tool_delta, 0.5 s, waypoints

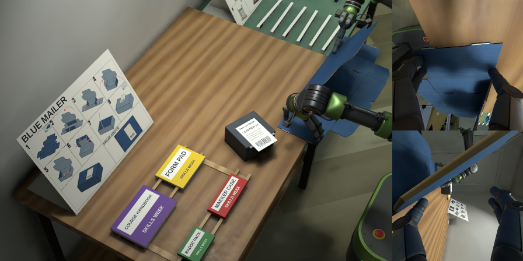R 493 1298 1526, -42 2 -91, 6 -100 -4, 116, tips 0 -66 145, 12 67 147, -12 67 147. L 346 1426 1230, 22 96 17, -70 3 71, 121, tips 0 69 146, 12 -71 146, -12 -67 147. Base. Camera 1444, 0 76 65, 100 0 0

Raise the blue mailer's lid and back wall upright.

R515467547544504503504t500496500i500501499m500501499 L505497516500500500485t500501500i500516504m500500500 B500500500
